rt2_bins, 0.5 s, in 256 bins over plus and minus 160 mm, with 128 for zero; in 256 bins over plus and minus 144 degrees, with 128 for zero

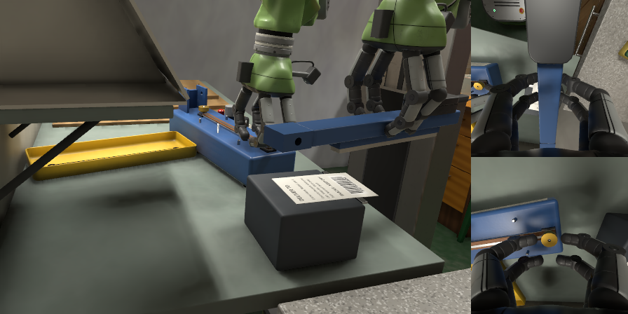R 544 200 72, 8 -1 -100, 15 99 0, 32, tips 18 -24 131, 18 24 131, -18 17 129, -18 -17 129. L 483 396 160, 0 0 -100, 1 100 0, 29, tips 18 22 146, 18 -23 146, -18 -23 146, -18 22 146. Base. Camera 926 732 292, -50 -79 -35, -85 52 5

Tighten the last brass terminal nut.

0 121 141 128 128 128 183 200 129 129 128 128 127 128 128 129 129 128 127 129 128 128 128 128 128 128 226 128 128 128 128 128 128 128 128 128 128 128 128 128 128 128
